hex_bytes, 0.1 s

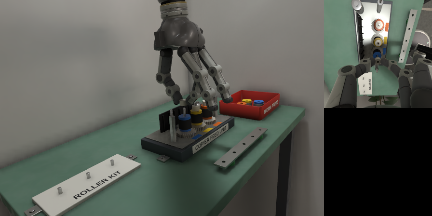R 38 148 560, 4 100 -3, 74 -5 -67, 13, tips 0 -19 175, 30 96 176, 0 17 177, -30 95 176. Camera 276, -3 30 96, 100 9 0

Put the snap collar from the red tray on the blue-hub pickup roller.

7FE7FD822800800800FFF800800800800800800800800800800800800
